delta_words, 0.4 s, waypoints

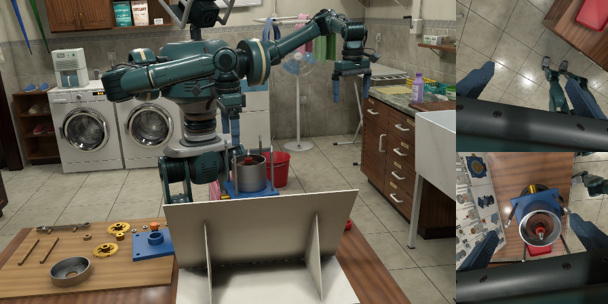R -13 326 1089, 0 100 0, -22 0 98, 110. L 395 295 1353, 0 100 0, -92 0 -39, 110. Base. Camera 1463, -2 33 95, 100 6 0

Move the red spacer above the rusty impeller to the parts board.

R right 46 down 8 away 19 tipaway 0 L right 0 tipaway 0 B500500500
